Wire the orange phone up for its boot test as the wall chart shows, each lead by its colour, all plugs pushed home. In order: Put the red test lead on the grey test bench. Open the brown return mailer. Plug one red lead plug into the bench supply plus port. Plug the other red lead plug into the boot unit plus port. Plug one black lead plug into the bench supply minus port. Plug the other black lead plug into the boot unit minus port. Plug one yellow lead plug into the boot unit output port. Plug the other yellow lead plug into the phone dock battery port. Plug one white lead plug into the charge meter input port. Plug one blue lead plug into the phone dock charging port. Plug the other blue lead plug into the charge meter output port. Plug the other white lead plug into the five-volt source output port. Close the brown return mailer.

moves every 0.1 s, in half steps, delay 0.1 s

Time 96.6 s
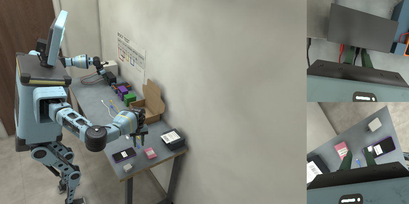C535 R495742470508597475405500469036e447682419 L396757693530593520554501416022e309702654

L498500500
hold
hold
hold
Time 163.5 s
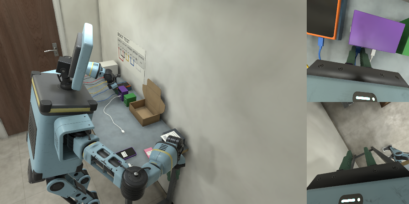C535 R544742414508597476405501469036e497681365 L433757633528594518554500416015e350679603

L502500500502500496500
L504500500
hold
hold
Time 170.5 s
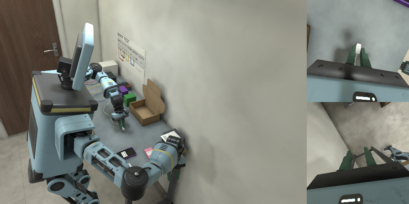C535 R545742415508597476405500469036e497681364 L461758530523594474424500435015e395681596

L470460590500452502500e414472533
L468478594500448500500e410486527
L468488596500446500500e411492521
L466492596500444500500e415496515
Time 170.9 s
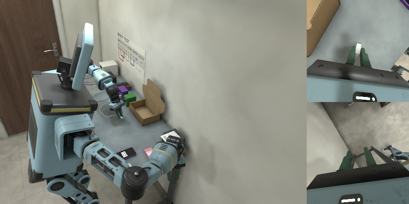C535 R545742415508597476405500469036e497681365 L455751547530594482448500415015e380678601

L466492596500444500500e419498509
L466494596500446500500e426502504
L466492596502446500500e432500500
L464494596502446500500e436498498
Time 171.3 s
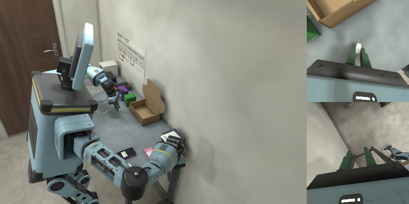C535 R545742415508597476405500469036e497681364 L447749568535594495487499401015e362677604

L466492596500446500500e440498496
L466494596500446500500e452502493
L474500599502448500500e468502494
L486510599502450500500e488502497
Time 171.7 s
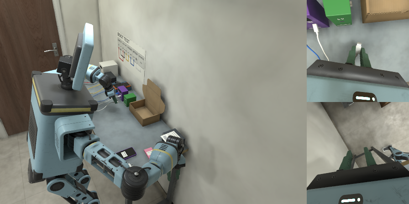C535 R545742415508597476405500469036e497681364 L439747589534594509529499404015e349677603

L507520581500464500500e512502503
L523524553500482500500
L520514527
L508504508
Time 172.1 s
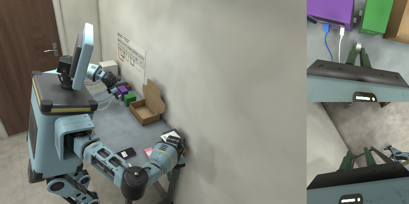C535 R545742415508597475405500469036e497682365 L440751607530594518554499416015e350678603

hold
hold
hold
hold
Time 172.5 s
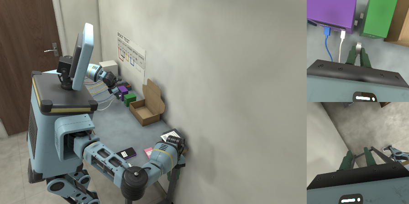C535 R545742415508597475405500469036e497682364 L440752608530594519554500416015e351678603

hold
L517512481502498500500
L536524466
L542526476
L536516494500500498500
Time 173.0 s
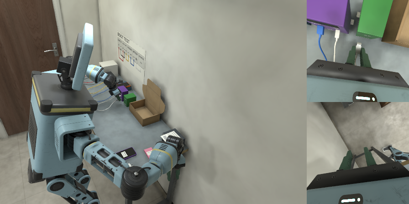C535 R545742415508597475405500469036e497682364 L445755604529594520555501416015e359680604

L520508501
hold
hold
hold
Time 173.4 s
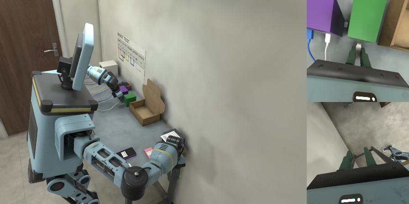C535 R545742415508597475405500469036e497682365 L449757604530593520555500416015e361680604

hold
L504500502
L508500504
L510500507
L510500507
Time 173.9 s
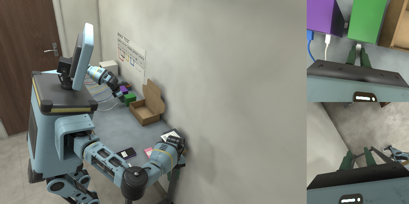C535 R545742415508597475405500469036e497682364 L450757604530593520555500416015e362680604

L512498507
L514498507
L515498509
L517498511
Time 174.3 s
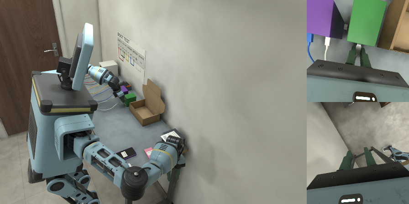C535 R544742415508597476405500469036e497682365 L451757605529594519555500416015e364680603

L519498511
L519498511
L502500502500500500500
L502500502502500498500
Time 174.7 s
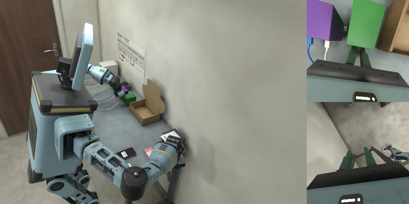C535 R544742415508597476405500469036e497682365 L452757606528594519555500416015e365680603

hold
hold
L504500502500500498500
hold
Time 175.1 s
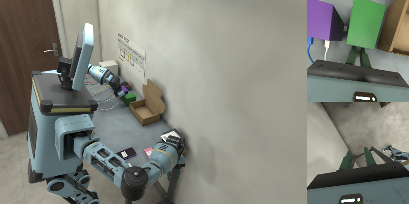C535 R545742415508597476405500470036e497682364 L452757606529594519555501416015e365680603

L504500500500500498513
L502498500
L498500498
hold
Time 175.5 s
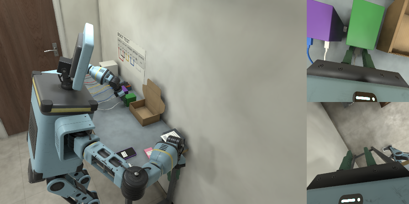C535 R545742415508597475405500469036e497682364 L453757606529594519555500416028e364680604

L498500500
hold
hold
L501466488500512500517
L505434476500524500500
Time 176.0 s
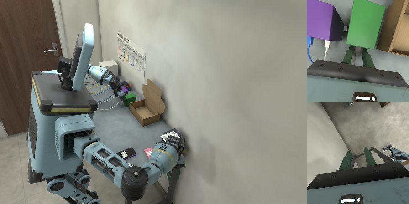C535 R545742415508597475405500469036e497682364 L452756605529594519554500416028e363680604

L518428469500538502500
L526446462500548504500
L535462456500552504500
L537474454500554504500e536484498
